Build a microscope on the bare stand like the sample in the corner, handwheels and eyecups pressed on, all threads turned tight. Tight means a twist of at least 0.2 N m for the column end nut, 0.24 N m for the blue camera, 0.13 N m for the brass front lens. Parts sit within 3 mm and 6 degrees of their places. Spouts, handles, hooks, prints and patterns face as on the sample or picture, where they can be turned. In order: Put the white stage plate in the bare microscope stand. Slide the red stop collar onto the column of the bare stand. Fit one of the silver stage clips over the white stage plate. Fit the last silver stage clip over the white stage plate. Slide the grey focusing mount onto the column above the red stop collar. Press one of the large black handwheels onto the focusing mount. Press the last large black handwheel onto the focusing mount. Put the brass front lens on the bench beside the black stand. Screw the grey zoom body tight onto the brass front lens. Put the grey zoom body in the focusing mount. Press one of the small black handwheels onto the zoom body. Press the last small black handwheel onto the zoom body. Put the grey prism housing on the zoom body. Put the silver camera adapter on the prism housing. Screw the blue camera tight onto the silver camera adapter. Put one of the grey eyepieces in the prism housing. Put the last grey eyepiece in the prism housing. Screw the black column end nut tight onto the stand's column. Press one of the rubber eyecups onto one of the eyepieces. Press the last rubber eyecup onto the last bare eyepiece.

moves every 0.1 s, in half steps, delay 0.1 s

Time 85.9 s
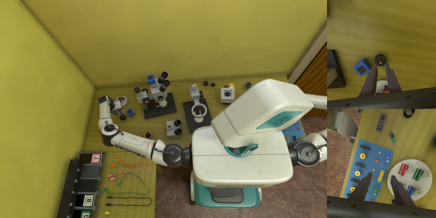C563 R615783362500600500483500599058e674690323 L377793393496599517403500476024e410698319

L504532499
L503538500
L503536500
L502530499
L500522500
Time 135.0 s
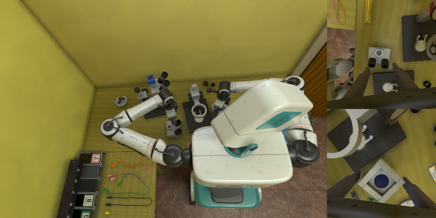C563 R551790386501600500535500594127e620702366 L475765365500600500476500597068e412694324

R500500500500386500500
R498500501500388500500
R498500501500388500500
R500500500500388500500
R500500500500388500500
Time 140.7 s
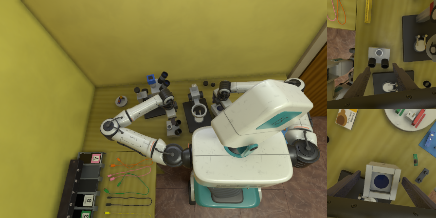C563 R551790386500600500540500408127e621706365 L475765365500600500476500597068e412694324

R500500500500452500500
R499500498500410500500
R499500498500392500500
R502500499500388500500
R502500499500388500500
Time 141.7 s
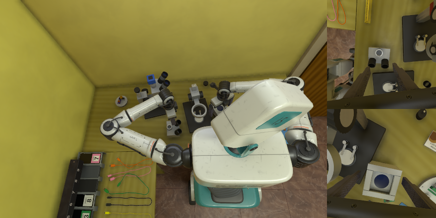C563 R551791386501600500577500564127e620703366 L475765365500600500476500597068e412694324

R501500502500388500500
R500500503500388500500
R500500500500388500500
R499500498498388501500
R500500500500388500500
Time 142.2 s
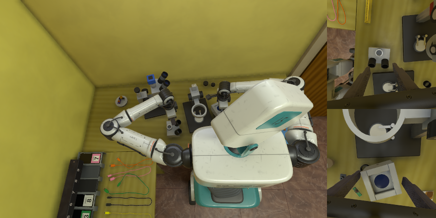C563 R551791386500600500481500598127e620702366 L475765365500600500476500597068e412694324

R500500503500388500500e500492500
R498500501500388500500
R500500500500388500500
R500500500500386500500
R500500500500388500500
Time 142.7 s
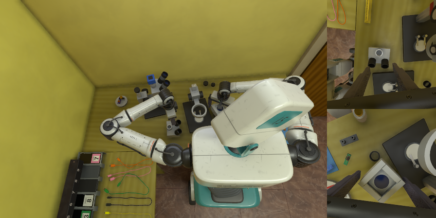C563 R551791386500600501405500530127e620701366 L475765365500600500476500597068e412693324

R500500500500388500500
R500500500500396500460
R500500500500436500460
R500500500500478500460
hold
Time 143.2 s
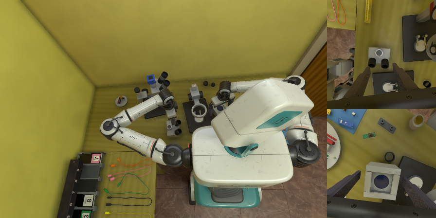C563 R551791386499600500408499460127e620701366 L475765365500600500476500597068e412693324

hold
R500500500500500500460
R500500500500500500460
R500500500500500500490
R500500500500500500490
R500500500500500500490
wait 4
R500504500500548500500
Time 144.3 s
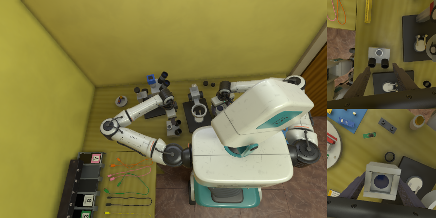C563 R551790386499600500408500460083e620701366 L475765365500600500476500597068e412693324

R501506502500596500500e494498502
R501508502500612500500
R501508502500612500500
R500508500500614500500
R500508500500614500500
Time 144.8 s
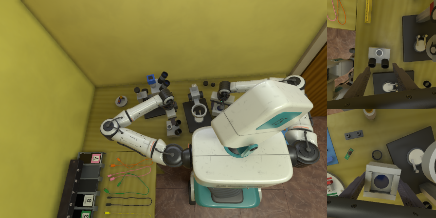C563 R550791386500600501423500564083e620701366 L475765365500600500476500597068e412694324

R500508500500614500500
R502508499500614500500
R502508499500614500500
R502508499500612500500
R502508499500612500500
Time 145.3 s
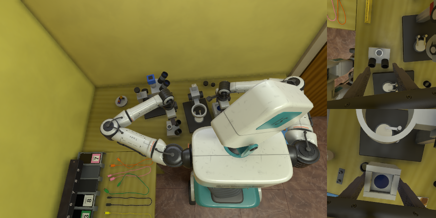C563 R550791387501600501508499600083e620703366 L475765365500600500476500597068e412694324

R502508499500614500500e502506499
R502508499500614500500e500500500
R502508499500614500500
R502508499500614500500
R502508499500614500500
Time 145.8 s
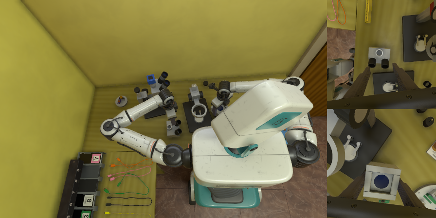C563 R551791387501600500591499541083e620703366 L475765365500600500476500597068e412694324

R502508499500614500500
R502508499500614500500
R500508497500612500500
R500506497500612500500
R499504498500614500500
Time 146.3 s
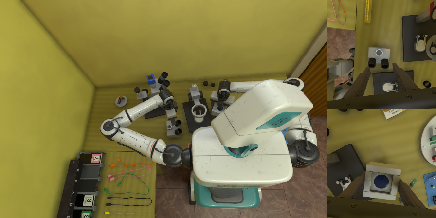C563 R551791387500600500580500440083e620706366 L475765365500600500476500597068e412694324

R499500498500606500500e500500500
R502500499500566500500
R500500500500524500500
R500500500
hold
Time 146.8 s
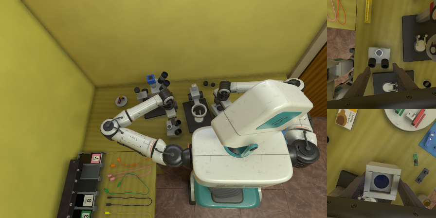C563 R551791386500600500540500408083e621706366 L475765365500600500476500597068e412694324

R500500500500500500540
R500500500500500500540
R500500500500500500540
R500500500500500500540
R500500500500500500522
hold
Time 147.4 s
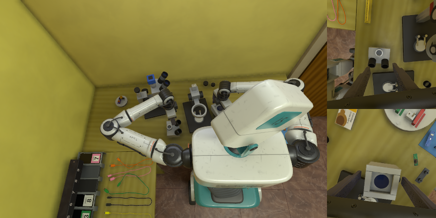C563 R551791386500600500540500408123e621706366 L475765365500600500476500597068e412694324

R500500500500492500500
R500500500500452500500
R500500497500410500500
R500500497500390500500
R500500500500386500500
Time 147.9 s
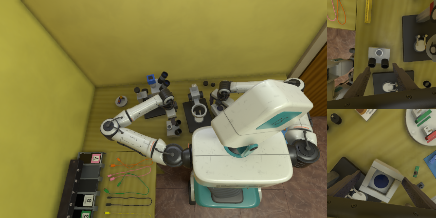C563 R551791386500600499589500454127e621705366 L475765365500600500476500597068e412694324

R500500500500388500500
R500500500500388500500
R500500500500388500500
R501500502500388500500
R500500500498388501500e498490501
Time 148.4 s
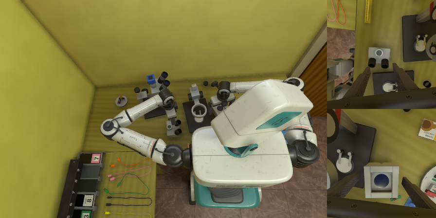C563 R551791386501600500589499546127e620704366 L475765365500600500476500597068e412694324

R498500501498388501500
R498500501500386500500
R500500500500386500500
R500500500500388500500
R500500500500388500500
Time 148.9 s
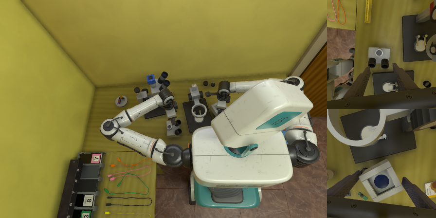C563 R551791386501600500502500600127e619703366 L475765365500600500476500597068e412694324

R500500500500388500500
R500500500500388500500
R500500500500388500500
R500500500498388501500e498488501
R501500502498388501500
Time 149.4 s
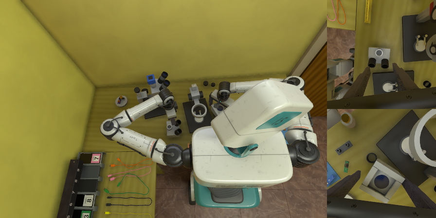C563 R551791386500600500413500550127e620701366 L475765365500600500476500597068e412694324

R500500503500388500500
R500500500500388500500
R499500498500394500460
R499500498500434500460
R500500500500478500460
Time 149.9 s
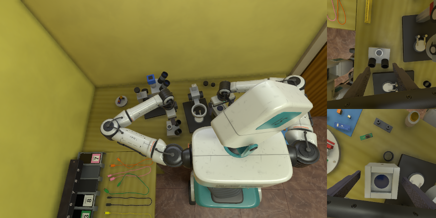C563 R550791386500600500408500461127e620701366 L475765365500600500476500597068e412694324

hold
R500500500500500500460
R500500500500500500460
R500500500500500500460
R500500500500502500490
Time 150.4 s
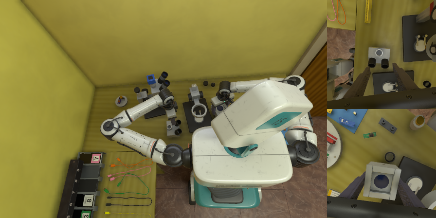C563 R550791386500600500409500459083e620701366 L475765365500600500476500597068e412694324

R500500500500502500490
R500500500500500500490
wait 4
R500504500500548500500
R501506502500596500500
R501506502500612500500
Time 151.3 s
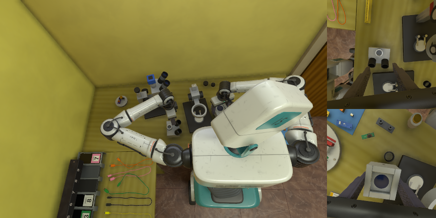C563 R550791386500600500401500484083e620701366 L475765365500600500476500597068e412694324

R501506502500614500500
R501506502500614500500
R501506502500612500500e496502501
R503506500500612500500
R503506500500614500500
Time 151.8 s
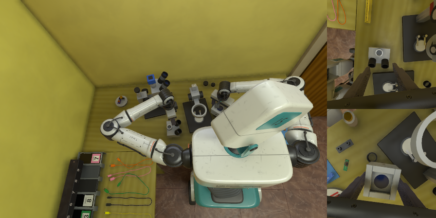C563 R550791387500600500438500578083e620702366 L475765365500600500476500597068e412693324

R502506499500614500500
R502508499500614500500
R502506499500614500500
R502506499500614500500
R502506499500614500500e500502500
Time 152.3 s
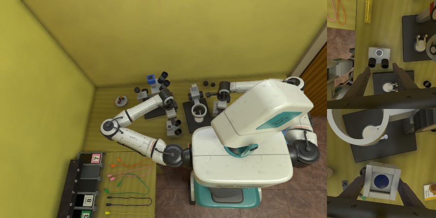C563 R550791387500600500539499592083e620704366 L475765365500600500476500597068e412694324

R502506499500614500500
R502506499500612500500
R502506499500612500500
R502506499500614500500
R502506499500614500500
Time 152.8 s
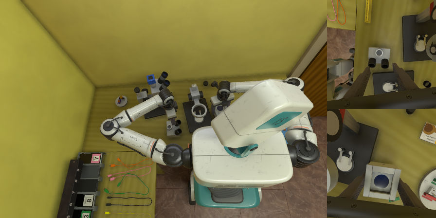C563 R550791387500600500599500510083e620705366 L475765365500600500476500597068e412694324

R502506499500614500500
R502506499500614500500e500502500
R500504497500614500500
R500500497500606500500
R500500500500566500500
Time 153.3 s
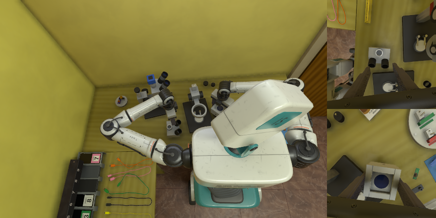C563 R551791386500600500557500418083e621706365 L475765365500600500476500597068e412694324

hold
R500498500
R500498500500500500500
R500498500500500500540
R500498500500500500540
R500498500500500500540
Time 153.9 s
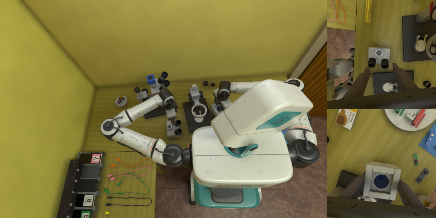C563 R551791386500600500540500408083e621706365 L475765365500600500476500597068e412694324

R500498500500500500540
R500500500500500500537
hold
R500502500500492500500
R500500500500452500500
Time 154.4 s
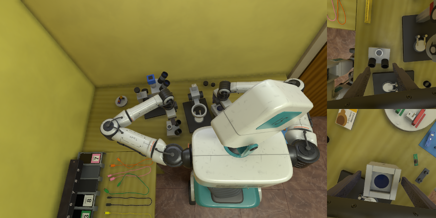C563 R550791386500600500542500409127e621706365 L475765365500600500476500597068e412694324

R500500497500410500500
R499502498500392500500
R500502500500388500500
R500500500500388500500
R500500500498388501500
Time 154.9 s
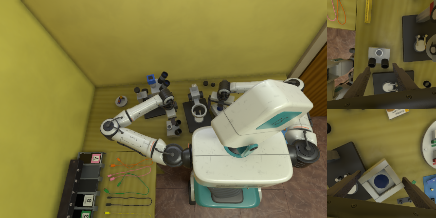C563 R551791386500600500599500483127e620705366 L475765365500600500476500597068e412694324

R500500500498388501500
R500500500500388500500
R500500500500388500500
R500500500500386500500e498488501
R501500502501386502500
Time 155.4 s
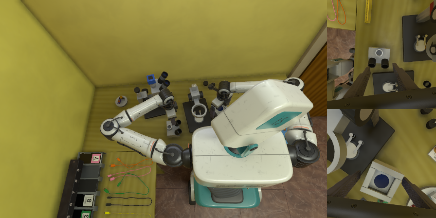C563 R551791386501600500562500579127e620704366 L475765365500600500476500597068e412694324

R500498500500388500500
R500500500500388500500
R500500500500388500500
R501500502500388500500
R498500501500388500500
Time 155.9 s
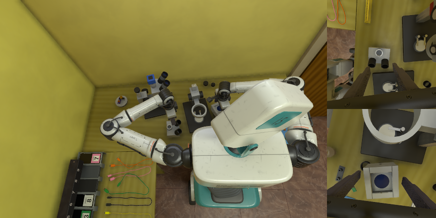C563 R551791386500600501460500592127e620703366 L475765365500600500476500597068e412694324

R498500501500388500500
R500500500500388500500
R500500500500388500500
R500500500500388500500e498490501
R500500500500388500500
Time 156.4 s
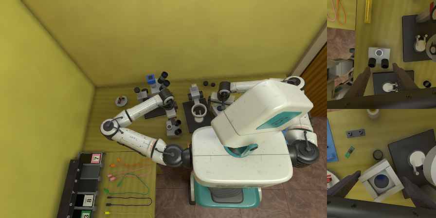C563 R551791386500600501400500510127e620701366 L475766365500600500476500597068e412694324

R500500500500396500460
R500500500500434500460
R500500500500476500460
hold
R500500500500502500460
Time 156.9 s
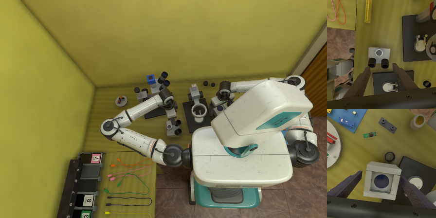C563 R550791386499600500409500460096e620701366 L475765365500600500476500597068e412694324

R500500500500502500460
R500500500500500500490
R500500500500500500490
R500500500500500500490
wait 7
R500518500500548500500
R501532502500596500500
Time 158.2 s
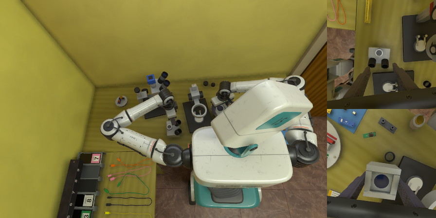C563 R550791387500600501404500474083e620701366 L475765365500600500476500597068e412694324

R503534500500612500500
R503534500500612500500
R503534500500614500500
R503534500500614500500
R503534500500614500500e499516498
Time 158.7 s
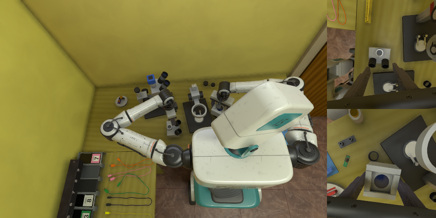C563 R550791387501600501430500571083e619703366 L475765365500600500476500597068e412694324

R503534500500614500500
R503534498500614500500
R503534498500614500500
R503534498500614500500
R503534498500614500500
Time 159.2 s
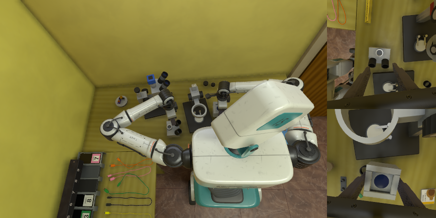C563 R550791387501600500529500596083e619705366 L475765365500600500476500597068e412693324

R503534498500614500500
R503534498500614500500
R503534498500614500500
R503534498500614500500e499518498
R502534499500614500500
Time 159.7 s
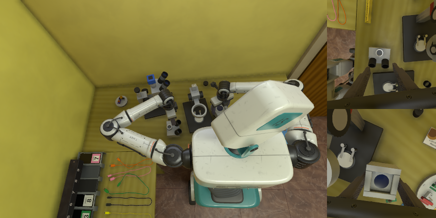C563 R550791386500600499598500521083e620707366 L475765365500600500476500597068e412694324

R502534499500614500500
R503534498500614500500
R505534496500614500500
R504534495500614500500
R505534496500608500500
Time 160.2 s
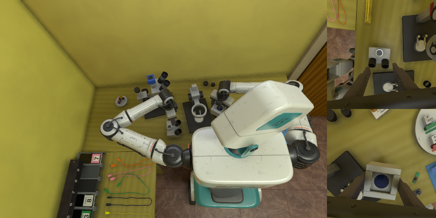C563 R550791387500600500558500419083e621709365 L475765365500600500476500597068e412694324

R505534496500568500500
R505534496500526500500
hold
hold
R503518498
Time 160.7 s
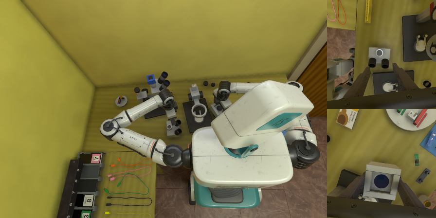C563 R550791387499600500541500409083e621710365 L475765365500600500476500597068e412694324

R502502499498500501540
R499500498500500500540
R499500498500500500540
R500500500500500500540
R500500500500500500537
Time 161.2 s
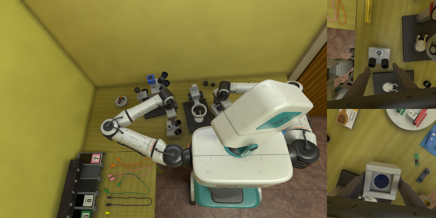C563 R550791387499600500541500409111e621710365 L475765365500600500476500597068e412694324

R500500500
R500500500500494500500
R500502500500458500500
R500502500500418500500e497488502
R501502502500400500500
